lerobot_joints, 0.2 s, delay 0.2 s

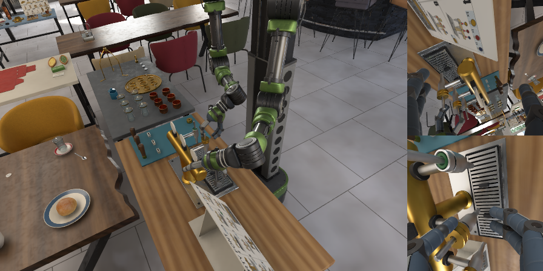R joints -65 2 96 -60 -82 -104, 394 112 196, 37 -7 -93, -91 17 -38, 46, tips 0 -34 146, 12 29 147, -12 29 147. L joints 34 22 83 65 -91 133, 584 359 293, 7 -54 -84, 83 -44 35, 126, tips 0 75 146, 12 -74 147, -12 -74 147. Torso joints 755. Base. Camera 892 893 1003, -39 -65 -66, -82 57 -8
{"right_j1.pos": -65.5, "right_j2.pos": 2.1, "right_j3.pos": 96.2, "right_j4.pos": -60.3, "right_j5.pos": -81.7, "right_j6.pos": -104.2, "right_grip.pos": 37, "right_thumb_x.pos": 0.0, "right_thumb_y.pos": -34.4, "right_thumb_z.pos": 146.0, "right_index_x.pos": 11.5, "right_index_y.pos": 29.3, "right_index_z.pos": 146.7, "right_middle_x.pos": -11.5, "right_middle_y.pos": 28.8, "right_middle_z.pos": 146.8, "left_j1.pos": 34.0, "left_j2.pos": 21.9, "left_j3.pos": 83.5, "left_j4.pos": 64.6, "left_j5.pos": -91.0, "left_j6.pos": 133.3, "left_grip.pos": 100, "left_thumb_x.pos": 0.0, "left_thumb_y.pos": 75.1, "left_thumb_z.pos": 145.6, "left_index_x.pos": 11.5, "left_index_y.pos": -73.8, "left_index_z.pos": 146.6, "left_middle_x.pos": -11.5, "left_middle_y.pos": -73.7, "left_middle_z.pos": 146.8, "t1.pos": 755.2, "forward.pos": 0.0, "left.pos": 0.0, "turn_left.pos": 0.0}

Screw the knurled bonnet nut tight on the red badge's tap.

{"right_j1.pos": -67.4, "right_j2.pos": 3.1, "right_j3.pos": 95.3, "right_j4.pos": -58.3, "right_j5.pos": -75.9, "right_j6.pos": -107.8, "right_grip.pos": 31, "right_thumb_x.pos": 0.0, "right_thumb_y.pos": -27.5, "right_thumb_z.pos": 144.9, "right_index_x.pos": 11.5, "right_index_y.pos": 28.9, "right_index_z.pos": 146.6, "right_middle_x.pos": -11.5, "right_middle_y.pos": 28.2, "right_middle_z.pos": 146.8, "left_j1.pos": 34.0, "left_j2.pos": 22.1, "left_j3.pos": 83.0, "left_j4.pos": 64.5, "left_j5.pos": -90.8, "left_j6.pos": 133.1, "left_grip.pos": 100, "left_thumb_x.pos": 0.0, "left_thumb_y.pos": 75.3, "left_thumb_z.pos": 145.1, "left_index_x.pos": 11.5, "left_index_y.pos": -73.8, "left_index_z.pos": 146.5, "left_middle_x.pos": -11.5, "left_middle_y.pos": -74.5, "left_middle_z.pos": 146.8, "t1.pos": 755.1, "forward.pos": -0.3, "left.pos": -0.1, "turn_left.pos": 0.0}
